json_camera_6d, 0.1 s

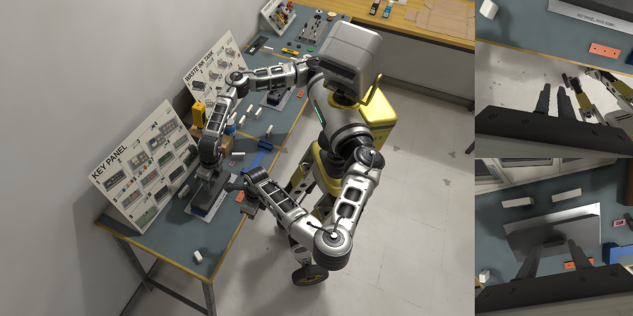R -100 90 1235, -2 62 78, 44 -70 57, 54. L 53 190 1111, -1 62 78, 44 -70 56, 15. Base. Camera 1960, 2 -62 -78
{"right": {"position": [-0.100, 0.090, 1.235], "rotation": [-0.899, -0.354, 0.258, 0.437, -0.698, 0.567], "gripper": 0.054}, "left": {"position": [0.053, 0.190, 1.111], "rotation": [-0.896, -0.355, 0.266, 0.444, -0.699, 0.560], "gripper": 0.015}, "base": [0.000, 0.000, 0.000]}

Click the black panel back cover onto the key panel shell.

{"right": {"position": [-0.095, 0.061, 1.215], "rotation": [-0.899, -0.354, 0.258, 0.437, -0.699, 0.566], "gripper": 0.054}, "left": {"position": [0.053, 0.190, 1.111], "rotation": [-0.896, -0.355, 0.266, 0.444, -0.699, 0.560], "gripper": 0.015}, "base": [0.000, 0.000, 0.000]}
